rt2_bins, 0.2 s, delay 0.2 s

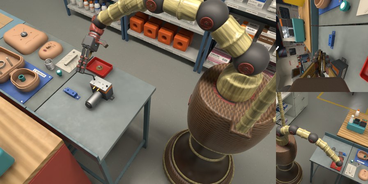R 783 114 132, 1 87 -50, 0 -50 -87, 4. Base. Camera 198 716 1017, 23 -54 -81, -92 -39 -1

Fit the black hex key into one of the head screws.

0 126 122 128 128 128 105 255 128 128 128
